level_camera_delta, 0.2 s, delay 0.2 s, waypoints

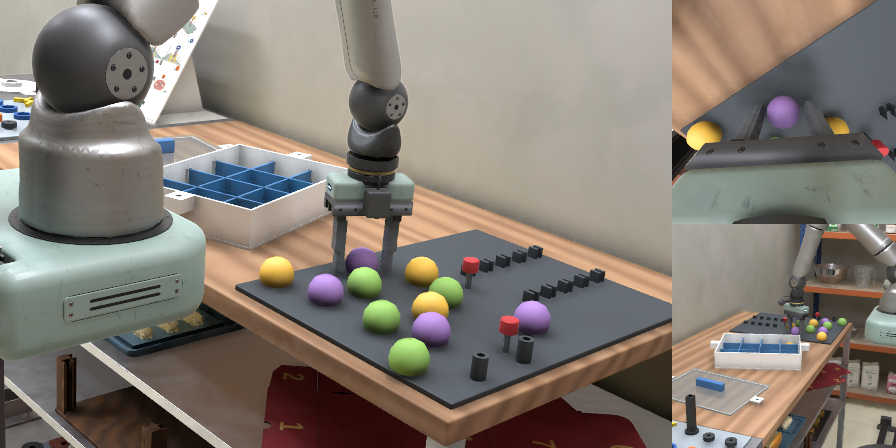R 77 474 1296, 0 100 0, 96 0 27, 58. Base. Camera 499, 3 31 95, 100 -8 0

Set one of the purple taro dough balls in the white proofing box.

R501500499499499500497 B500500500
